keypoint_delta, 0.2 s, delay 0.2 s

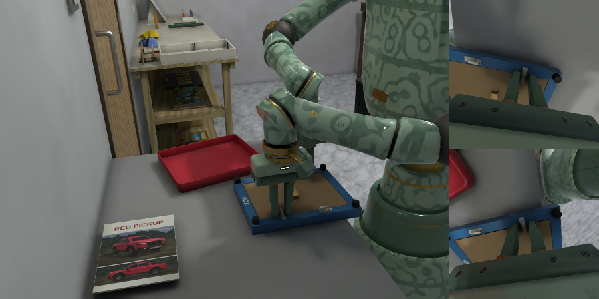R 159 467 838, 1 100 0, 98 -1 18, 20. L 88 467 681, 1 100 0, -98 1 -18, 17. Base. Camera 506, -3 43 90, 100 6 0

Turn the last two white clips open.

R500502500520500503481501497 L502502501515500502481500496 B500500500
